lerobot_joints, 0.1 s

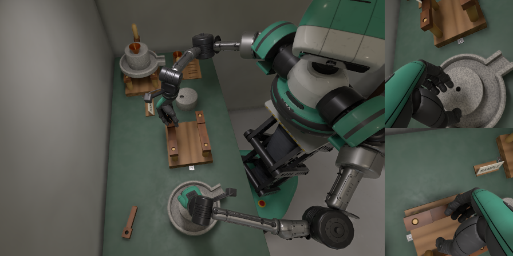R joints 70 50 -54 104 70 -106 114, 496 -194 219, -12 52 -85, 35 -77 -52, 42, tips 15 18 124, 21 75 126, 4 75 125, -12 76 122, -27 78 110. L joints 72 35 -65 77 90 -81 -53, 537 124 134, -4 19 -98, 0 98 19, 38, tips 15 -21 124, 21 -73 125, 4 -74 125, -13 -76 122, -27 -78 109. Torso joints 258. Base. Camera 653 325 976, -24 -50 -83, -90 44 0
{"right_j1.pos": 69.7, "right_j2.pos": 49.7, "right_j3.pos": -53.6, "right_j4.pos": 104.3, "right_j5.pos": 69.6, "right_j6.pos": -106.2, "right_j7.pos": 113.6, "right_grip.pos": 44, "right_thumb_x.pos": 15.1, "right_thumb_y.pos": 18.5, "right_thumb_z.pos": 124.2, "right_index_x.pos": 20.5, "right_index_y.pos": 75.4, "right_index_z.pos": 125.6, "right_middle_x.pos": 3.7, "right_middle_y.pos": 75.1, "right_middle_z.pos": 125.0, "right_ring_x.pos": -12.2, "right_ring_y.pos": 76.2, "right_ring_z.pos": 122.1, "right_little_x.pos": -27.4, "right_little_y.pos": 77.8, "right_little_z.pos": 109.5, "left_j1.pos": 72.1, "left_j2.pos": 34.6, "left_j3.pos": -64.7, "left_j4.pos": 76.9, "left_j5.pos": 90.2, "left_j6.pos": -81.1, "left_j7.pos": -52.8, "left_grip.pos": 40, "left_thumb_x.pos": 15.3, "left_thumb_y.pos": -20.6, "left_thumb_z.pos": 123.8, "left_index_x.pos": 21.3, "left_index_y.pos": -73.4, "left_index_z.pos": 125.0, "left_middle_x.pos": 4.0, "left_middle_y.pos": -74.1, "left_middle_z.pos": 125.0, "left_ring_x.pos": -12.5, "left_ring_y.pos": -76.1, "left_ring_z.pos": 121.6, "left_little_x.pos": -27.3, "left_little_y.pos": -77.7, "left_little_z.pos": 109.1, "t1.pos": 257.9, "forward.pos": 0.0, "left.pos": 0.0, "turn_left.pos": 0.0}

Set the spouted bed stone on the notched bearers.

{"right_j1.pos": 69.6, "right_j2.pos": 42.6, "right_j3.pos": -55.3, "right_j4.pos": 101.0, "right_j5.pos": 68.4, "right_j6.pos": -104.8, "right_j7.pos": 123.3, "right_grip.pos": 43, "right_thumb_x.pos": 15.0, "right_thumb_y.pos": 18.6, "right_thumb_z.pos": 124.2, "right_index_x.pos": 20.5, "right_index_y.pos": 75.2, "right_index_z.pos": 125.6, "right_middle_x.pos": 3.7, "right_middle_y.pos": 75.1, "right_middle_z.pos": 125.0, "right_ring_x.pos": -12.2, "right_ring_y.pos": 76.3, "right_ring_z.pos": 122.1, "right_little_x.pos": -27.4, "right_little_y.pos": 77.7, "right_little_z.pos": 109.5, "left_j1.pos": 72.0, "left_j2.pos": 36.4, "left_j3.pos": -65.3, "left_j4.pos": 80.2, "left_j5.pos": 87.0, "left_j6.pos": -78.7, "left_j7.pos": -41.8, "left_grip.pos": 44, "left_thumb_x.pos": 15.3, "left_thumb_y.pos": -18.0, "left_thumb_z.pos": 123.9, "left_index_x.pos": 20.8, "left_index_y.pos": -75.3, "left_index_z.pos": 124.9, "left_middle_x.pos": 4.0, "left_middle_y.pos": -75.0, "left_middle_z.pos": 125.2, "left_ring_x.pos": -12.5, "left_ring_y.pos": -75.9, "left_ring_z.pos": 121.6, "left_little_x.pos": -27.3, "left_little_y.pos": -77.6, "left_little_z.pos": 109.1, "t1.pos": 257.8, "forward.pos": 0.0, "left.pos": 0.0, "turn_left.pos": 0.0}
